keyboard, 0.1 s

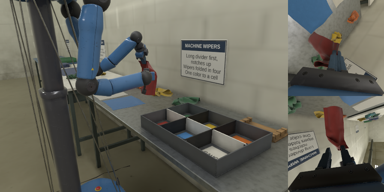R 11 254 1305, 7 12 99, -100 0 7, 32. L -7 192 1481, 19 76 62, 28 -65 71, 3. Base. Camera 512, -1 29 96, 100 5 0

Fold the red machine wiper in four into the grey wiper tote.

R> a1 f1 L> f1 w1 i1 e3 j2 x2
